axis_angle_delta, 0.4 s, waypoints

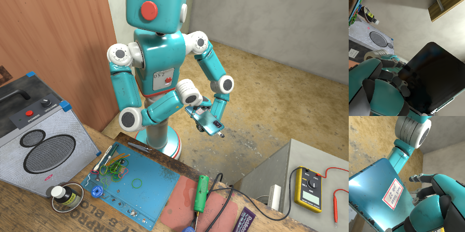R 288 77 116, 17 4 -98, -20 98 1, 57, tips 10 -14 79, 14 76 79, 4 29 46, -7 27 40, -15 27 36. L 328 84 98, 7 0 100, -14 99 1, 49, tips 10 10 79, 14 -72 81, 4 -25 69, -7 -25 69, -17 -62 71. Camera 601 -220 651, -50 29 -81, 41 91 7

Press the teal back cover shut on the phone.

right position: 1.4 0.3 0.2; rotation: -0.45 0.89 -0.11 4.6; gripper: 3.8; thumb: -0.1 1.3 -0.3; index: -0.5 -1.6 -0.5; middle: 0.0 0.0 0.3; ring: 0.0 -0.1 0.3; little: 0.1 -0.1 0.3
left position: 0.0 0.0 0.0; rotation: 0.40 0.92 0.00 0.1; gripper: 3.4; thumb: 0.0 -0.2 0.1; index: 0.0 0.4 0.1; middle: 0.0 0.0 0.0; ring: 0.0 -0.1 0.1; little: 0.0 -0.1 -0.1
